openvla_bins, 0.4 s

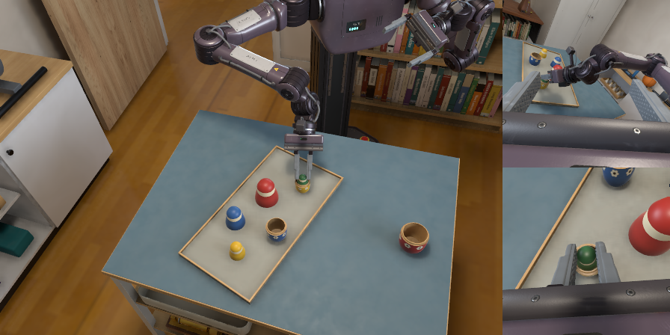R 151 23 1271, -2 100 8, -99 -3 14, 22. L 413 -338 1207, -86 47 -21, -51 -83 21, 110. Base. Camera 1071, -8 -64 -76

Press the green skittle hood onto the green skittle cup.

128 127 127 128 128 128 87 128 128 128 128 128 128 255 128 128 128
